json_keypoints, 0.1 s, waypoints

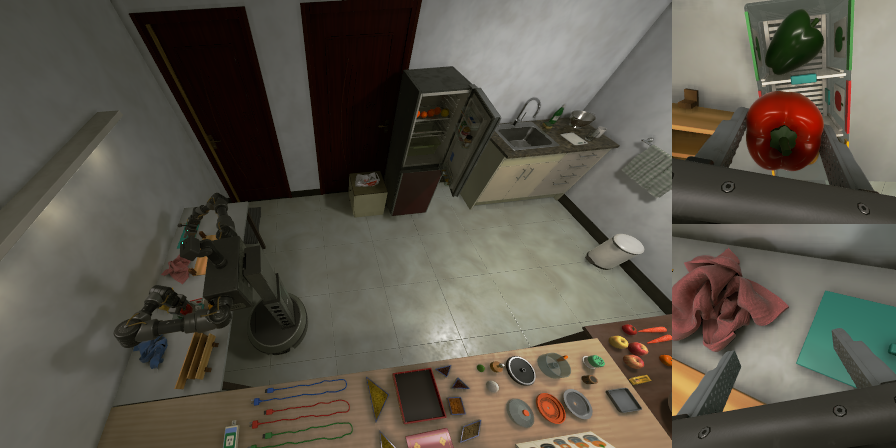R 546 -568 106, 60 35 -72, 44 -89 -6, 92. L 418 59 182, 7 -2 -100, -28 -96 0, 68. Base. Camera -473 749 1702, -11 -60 -79, -98 21 -3
{"right": {"points": [473.6, -609.4, 192.8, 520.8, -517.8, 109.8, 570.6, -617.8, 103.2]}, "left": {"points": [409.9, 60.9, 301.3, 405.8, 16.7, 181.4, 430.6, 101.3, 181.7]}, "base": [0.0, 0.0, 0.000]}

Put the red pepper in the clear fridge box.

{"right": {"points": [478.7, -625.4, 193.2, 534.2, -539.5, 109.1, 573.6, -644.0, 102.8]}, "left": {"points": [405.3, 49.8, 302.9, 399.7, 5.8, 183.3, 426.9, 88.3, 183.2]}, "base": [-0.1, 0.0, 0.001]}
